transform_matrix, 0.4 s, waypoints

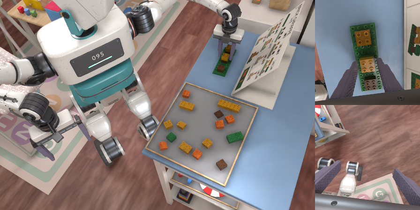R 369 -241 990, 0 0 -100, 0 -100 0, 128. L 211 581 804, 0 0 -100, 83 55 0, 46. Camera 932 -99 1829, -53 20 -82, 50 86 -11
right matrix: 1.000 -0.001 0.000 0.369 -0.001 -1.000 0.000 -0.241 0.000 0.000 -1.000 0.990; gripper: 0.128
left matrix: -0.555 0.832 -0.002 0.211 0.832 0.555 0.001 0.581 0.002 -0.001 -1.000 0.804; gripper: 0.046

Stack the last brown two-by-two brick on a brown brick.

right matrix: 1.000 -0.001 0.001 0.369 -0.001 -1.000 0.000 -0.241 0.001 0.000 -1.000 0.990
left matrix: -0.566 0.824 0.000 0.219 0.824 0.566 0.002 0.575 0.002 0.001 -1.000 0.822
